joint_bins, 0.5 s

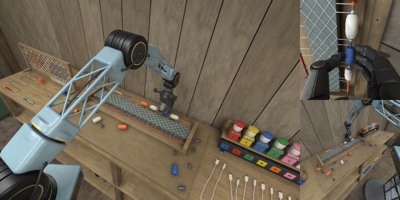R joints 34 60 -3 73 4 50 -9, 720 -479 85, -2 2 -100, 88 -48 -3, 29, tips 0 -25 175, 30 21 177, 0 27 179, -30 22 177. Torso joints 603. Base. Camera -111 -324 878, 76 -4 -65, 1 -100 7

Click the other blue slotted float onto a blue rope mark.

132 103 119 160 137 123 149 92 128 115 129 128 142 129 128 139 128 128 141 129 128 128 128 128
